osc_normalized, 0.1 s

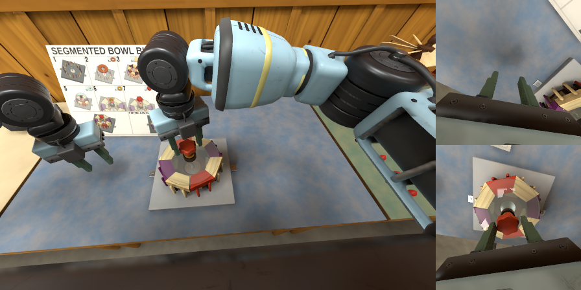R 453 55 140, -1 0 -100, 42 -91 0, 52. L 447 307 90, 0 0 -100, 38 -93 0, 43. Base. Head -4 53. Camera 205 -5 462, 60 -4 -80, -7 -100 0

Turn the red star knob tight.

[-0.001, 0.004, 0.001, -0.005, 0.003, -0.118, 0.78, 0.000, 0.000, 0.000, 0.000, 0.000, 0.000, 0.22, 0.000, 0.000, 0.000, 0.000, 0.000]
